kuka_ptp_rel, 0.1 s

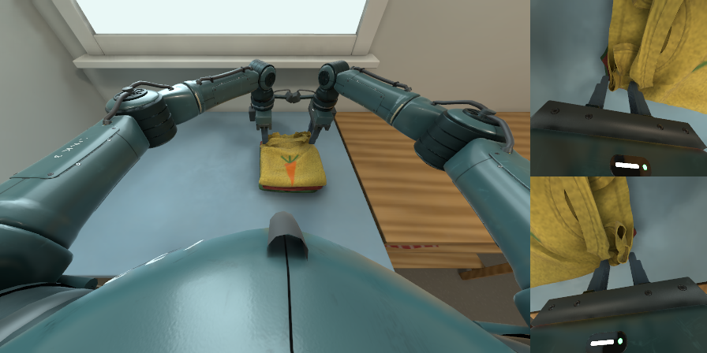R joints 81 14 -82 49 82 -85 -61, 618 -113 68, 4 7 -100, 99 11 4, 34. L joints 83 6 -86 48 83 -84 -43, 605 51 68, 4 -4 -100, -99 -10 -4, 35. Torso joints 356. Base. Head 5 52. Camera 104 7 477, 61 5 -79, 9 -100 0

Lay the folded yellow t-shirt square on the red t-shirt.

R: PTP_REL {A1 -0.03, A2 0.57, A3 -0.12, A4 1.23, A5 -0.70, A6 1.00, A7 0.88}
L: PTP_REL {A1 0.01, A2 0.31, A3 -0.17, A4 0.75, A5 -0.67, A6 0.72, A7 0.60}
